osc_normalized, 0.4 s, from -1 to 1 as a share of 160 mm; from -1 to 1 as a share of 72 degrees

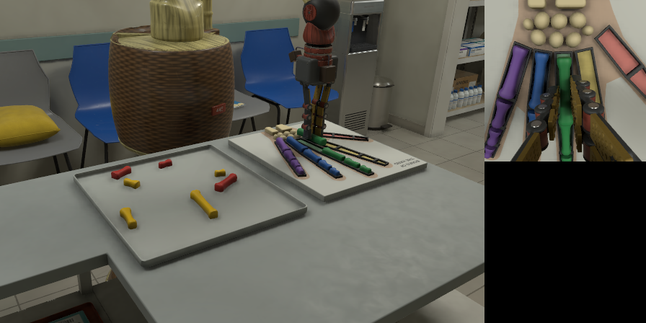R 567 -73 879, 1 0 -100, 27 96 0, 13. Base. Camera 1137 -1062 1289, -57 72 -40, 78 63 2

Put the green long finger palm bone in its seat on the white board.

[-0.006, -0.005, -0.084, 0.000, 0.000, 0.000, 1.00, 0.000, 0.000, 0.000]
